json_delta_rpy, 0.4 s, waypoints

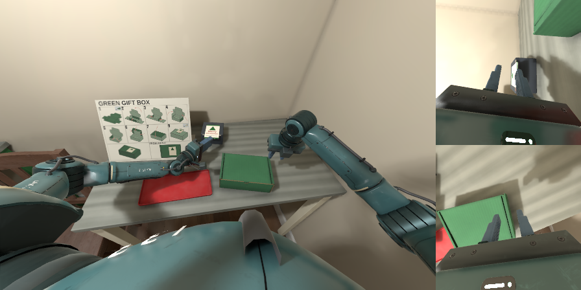R 534 -135 919, 26 3 -96, 8 -100 -1, 36. L 588 160 887, 89 -45 -8, 0 17 -99, 31. Base. Head 12 45. Camera 109 17 1366, 69 15 -71, 21 -98 0

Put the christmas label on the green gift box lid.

{"right": {"position": {"x": 0.1, "y": -0.1, "z": -0.2}, "rotation": {"roll": 0.0, "pitch": -0.2, "yaw": 0.0}}, "left": {"position": {"x": 26.2, "y": 20.4, "z": -22.5}, "rotation": {"roll": -9.7, "pitch": 10.3, "yaw": 15.2}}, "base": {"forward": 0.1, "left": -0.1, "turn_left": 0.0}, "head": {"pan": 0.1, "tilt": 0.0}}
